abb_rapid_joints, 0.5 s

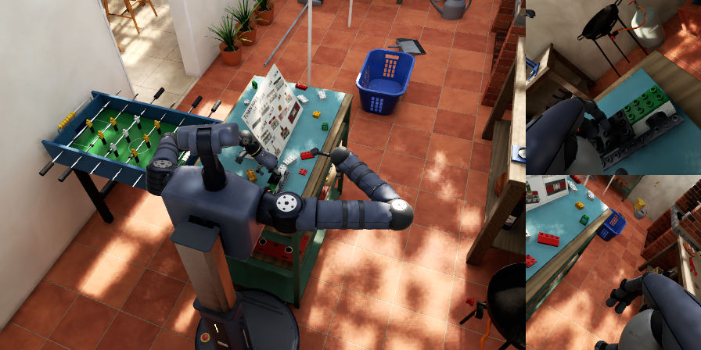R joints 93 77 -100 128 -125 63 -120, 478 -300 1114, 0 0 -100, 100 0 0, 44, tips 15 17 124, 24 77 126, 6 76 125, -10 40 66, -21 39 59. L joints 62 31 -86 87 94 -49 -46, 490 23 946, 0 -2 -100, 3 100 -2, 34, tips 15 -13 111, 15 -80 114, 6 -43 74, -10 -40 66, -21 -39 59. Torso joints 838. Base. Camera -663 -514 2437, 59 29 -76, 37 -93 -7
T_ROB_R: MoveAbsJ [93.1,76.6,-99.7,127.5,-125.4,63.0,-119.5], vmax, fine, tool0;
T_ROB_R: g_MoveTo 44.2;
T_ROB_R: Set_thumb [14.8,17.1,124.4];
T_ROB_R: Set_index [23.7,76.6,125.8];
T_ROB_R: Set_middle [6.1,76.0,125.5];
T_ROB_R: Set_ring [-9.7,40.3,65.7];
T_ROB_R: Set_little [-21.5,38.9,59.5];
T_ROB_L: MoveAbsJ [62.5,30.9,-85.7,87.2,94.0,-49.1,-46.4], vmax, fine, tool0;
T_ROB_L: g_MoveTo 34.4;
T_ROB_L: Set_thumb [15.0,-12.5,111.0];
T_ROB_L: Set_index [14.7,-80.4,114.4];
T_ROB_L: Set_middle [6.4,-43.4,73.7];
T_ROB_L: Set_ring [-9.6,-40.0,66.1];
T_ROB_L: Set_little [-21.5,-39.0,59.5];
Set_torso [838.0];
Set_base [0.0,0.0,0.0];

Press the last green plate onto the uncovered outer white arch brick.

T_ROB_R: MoveAbsJ [93.1,76.4,-99.7,127.3,-125.3,63.0,-119.6], vmax, fine, tool0;
T_ROB_R: g_MoveTo 44.4;
T_ROB_R: Set_thumb [14.8,17.2,124.4];
T_ROB_R: Set_middle [6.1,75.8,125.5];
T_ROB_R: Set_ring [-9.8,40.4,65.8];
T_ROB_R: Set_little [-21.3,38.9,59.5];
T_ROB_L: MoveAbsJ [66.3,31.7,-84.9,90.9,93.0,-53.0,-41.0], vmax, fine, tool0;
T_ROB_L: g_MoveTo 35.6;
T_ROB_L: Set_thumb [15.1,-12.6,111.0];
T_ROB_L: Set_index [15.4,-82.3,113.1];
T_ROB_L: Set_middle [6.4,-43.0,73.0];
T_ROB_L: Set_ring [-9.7,-40.1,65.6];
T_ROB_L: Set_little [-21.3,-38.9,59.5];
Set_base [0.1,0.0,0.0];
